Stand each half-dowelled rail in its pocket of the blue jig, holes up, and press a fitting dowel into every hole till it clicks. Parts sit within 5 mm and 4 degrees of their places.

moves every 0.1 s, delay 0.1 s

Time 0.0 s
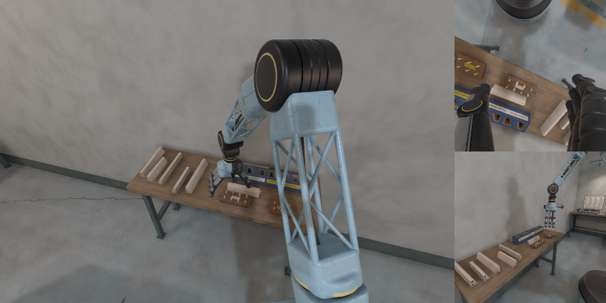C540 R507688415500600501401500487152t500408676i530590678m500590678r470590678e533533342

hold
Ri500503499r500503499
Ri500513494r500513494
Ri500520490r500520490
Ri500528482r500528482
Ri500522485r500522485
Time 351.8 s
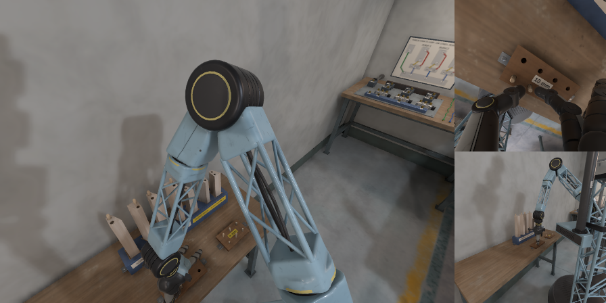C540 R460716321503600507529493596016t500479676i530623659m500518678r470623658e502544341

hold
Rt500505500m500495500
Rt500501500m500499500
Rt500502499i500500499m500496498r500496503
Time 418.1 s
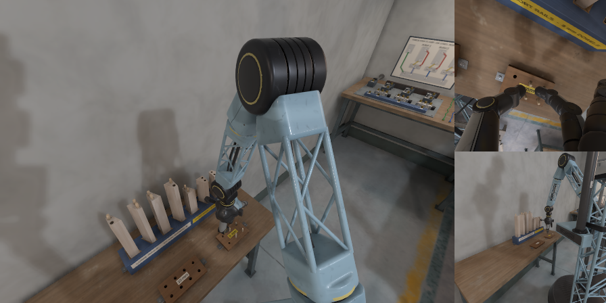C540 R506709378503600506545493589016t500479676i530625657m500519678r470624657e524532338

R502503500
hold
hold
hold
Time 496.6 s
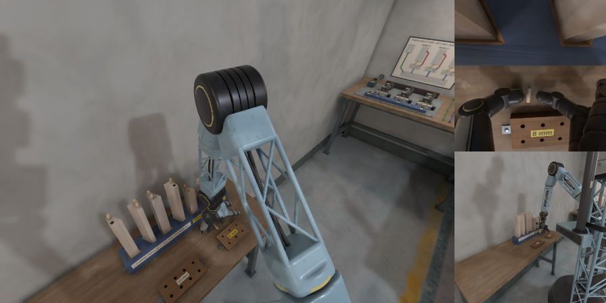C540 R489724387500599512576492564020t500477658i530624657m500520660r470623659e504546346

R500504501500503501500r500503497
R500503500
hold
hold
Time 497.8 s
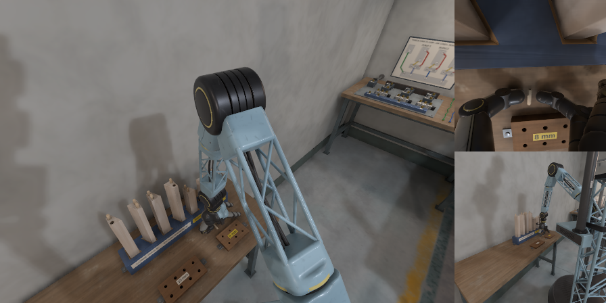C540 R489726387499599512578493562017t500479657i530625657m500519660r470622660e504547347

Rt500504500m500495500r500503497
Rt500503501m500494500
Rt500503501m500494500
Rt500503501m500495500
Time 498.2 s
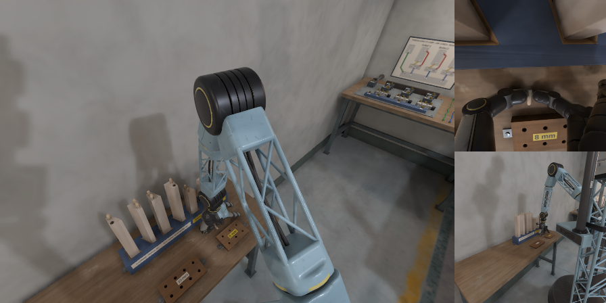C540 R489726387499599512578493562006t500483657i530625657m500513660r470621660e504547347

Rt500503500m500495499
Rt500504500
Rt500499500i500499501
Rt500501499i500495505m500495497r500500499
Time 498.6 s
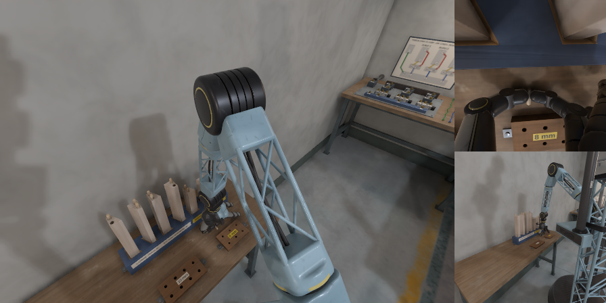C540 R489726387499599512578493562001t500485658i530625657m500510661r470621660e504547347

Ri500493506r500496503
Rt500502499i500493506m500494497r500494505
Ri500492506m500495498r500496503
Ri500492506r500498501
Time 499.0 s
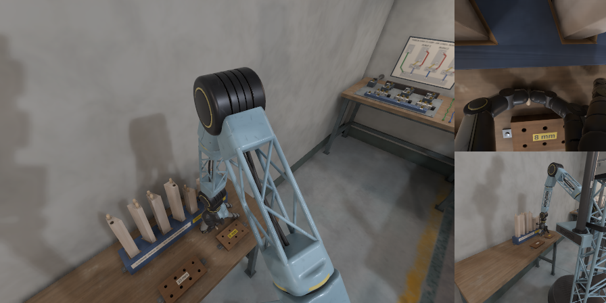C540 R489726387499599512578493562000t500485657i530618663m500508660r470614666e504547347

Ri500492506r500498501
Ri500492505r500496503
R501499500i500493504r500493504
R501496500
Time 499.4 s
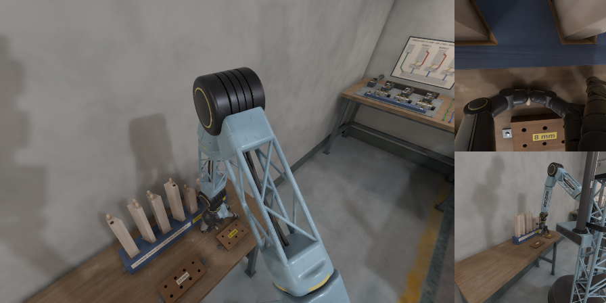C540 R489726387500599512578492562000t500485657i530608669m500508660r470613667e504547346

R500493500i500494503r500497502
R499491500t500503499i500494503r500495503
R500490500r500495503
R501487500r500497502
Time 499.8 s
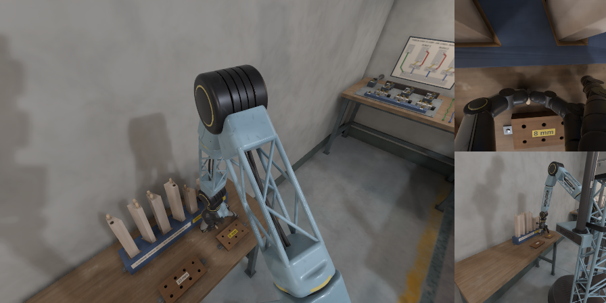C540 R489723387500599513578492562000t500485658i530602673m500508660r470606671e506545345

R500485500r500497501
R500485500
R500488500
R500492501r500498501
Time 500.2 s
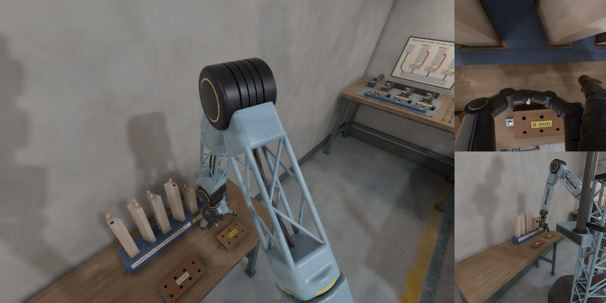C540 R489718387499599513578492562000t500485658i530600674m500508660r470602673e508541342

R500496500
hold
hold
hold
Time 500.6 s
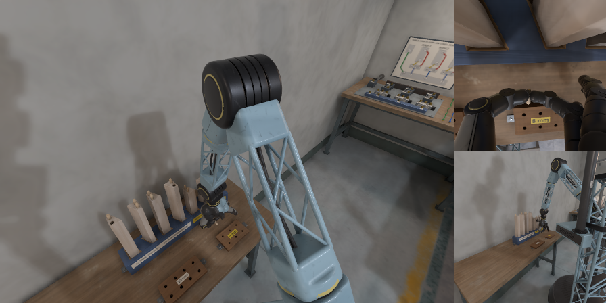C540 R489716387499599513578493562000t500485658i530600674m500508660r470600674e509540341

R501493501503498504500
R502485502506497508500
R504478504508497512500
R503476506509496513500
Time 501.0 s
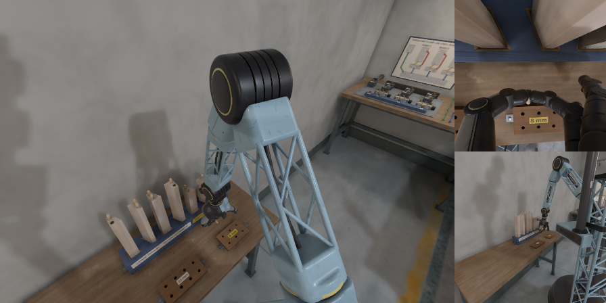C540 R489712387492598518576494564000t500485658i530600674m500508660r470600674e513537340

R503474508509496515500
R504471509510496516500e548485495
R505468513512495518500e544486493
R503465514514495520500e538488491
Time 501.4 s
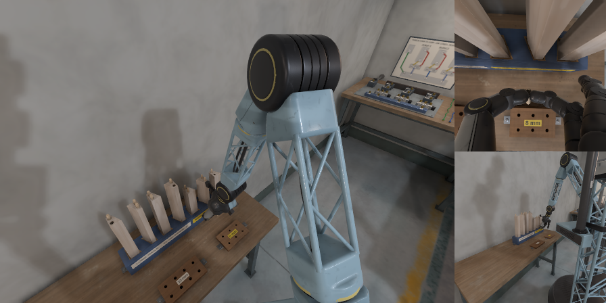C540 R490701391473591530573500568000t500485658i530600674m500508660r470600674e529531337

R503462517515495523500e536493495
R503459520517494525500
R504456522519494525500
R504457523520494525500
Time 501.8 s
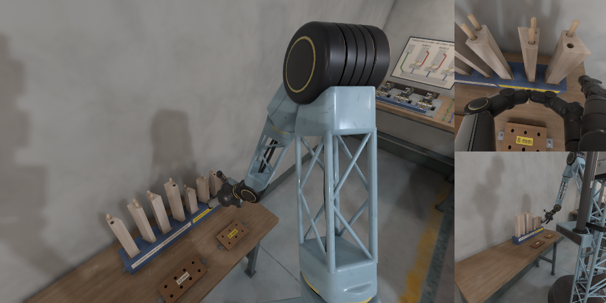C540 R491684398445570545567505574000t500485658i530600674m500508660r470600674e544527334

R502458524520495526500
R501460526521496526500
R499467527522496526500
R496477528521497525500
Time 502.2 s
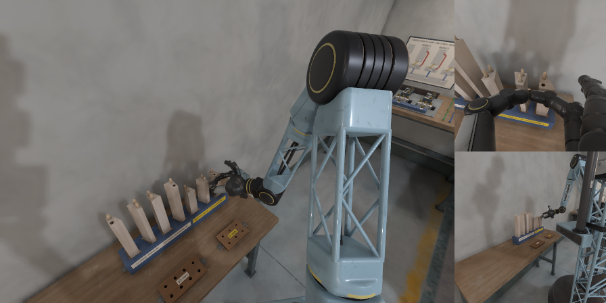C540 R491665410422529556559503581000t500485658i530600674m500508660r470600674e559534344

R495489526518498521500
R494497520514499517500
R496501511509500511500
R499502505
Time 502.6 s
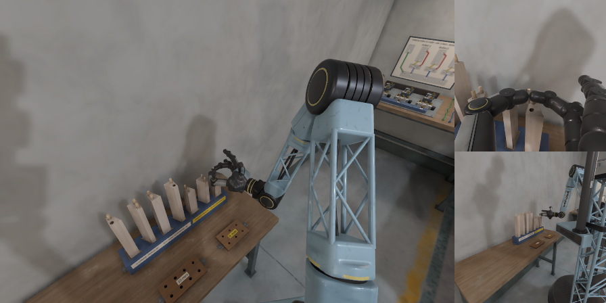C540 R489661417418501556557500583000t500485658i530600674m500508660r470600674e564547357

hold
hold
hold
hold
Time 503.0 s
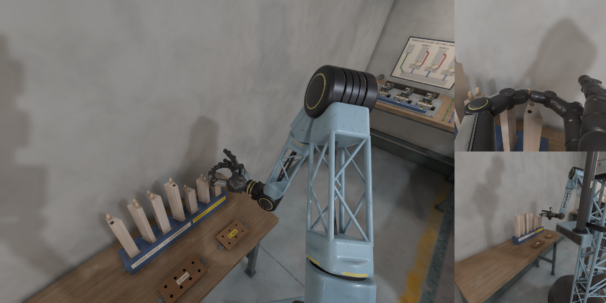C540 R489662418418498557557500582000t500485658i530600674m500508660r470600674e565551361

R502501501501500500500
R503503501
R503503501
R501502500
